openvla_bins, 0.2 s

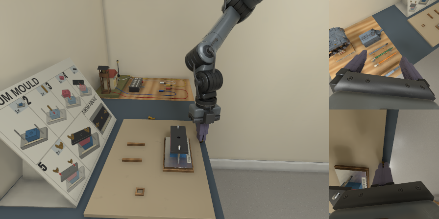R 132 96 718, -2 89 45, 97 -10 24, 3. L 31 202 10, -58 48 66, 66 -20 73, 94. Base. Camera 432, 2 -89 -45

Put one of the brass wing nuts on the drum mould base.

128 126 127 128 128 128 1 128 128 128 128 128 128 255 128 128 128
